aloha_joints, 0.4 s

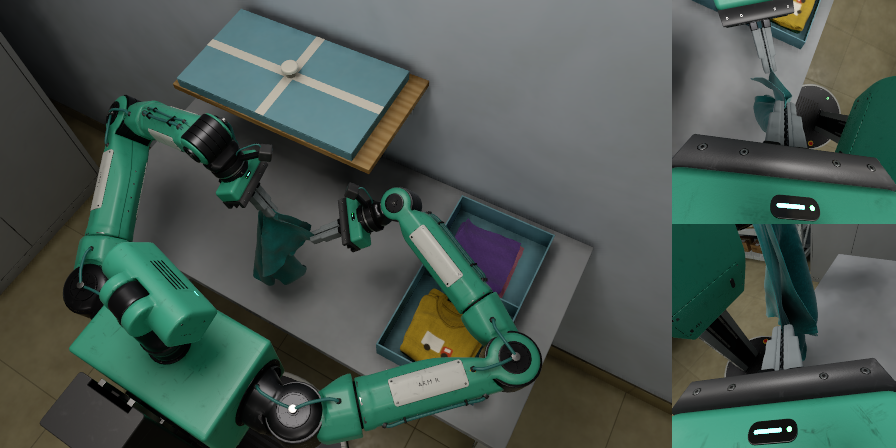R joints 91 48 -83 112 152 -69 -70, 424 -65 305, -53 73 -44, 81 59 0, 2. L joints 101 28 -55 119 113 -92 -157, 383 9 422, 4 -46 -89, -98 -20 6, 2. Torso joints 583. Base. Camera -51 -509 1452, 39 32 -86, 52 -85 -8
[1.768, 0.486, -0.962, 2.079, 1.978, -1.601, -2.749, 0.02, 1.593, 0.846, -1.445, 1.957, 2.648, -1.200, -1.223, 0.02, 0.583, 0.000, 0.000, 0.000]

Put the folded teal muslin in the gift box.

[1.766, 0.486, -0.962, 2.081, 1.977, -1.600, -2.749, 0.00, 1.552, 0.818, -1.409, 1.929, 2.641, -1.238, -1.230, 0.00, 0.584, 0.000, 0.000, 0.000]
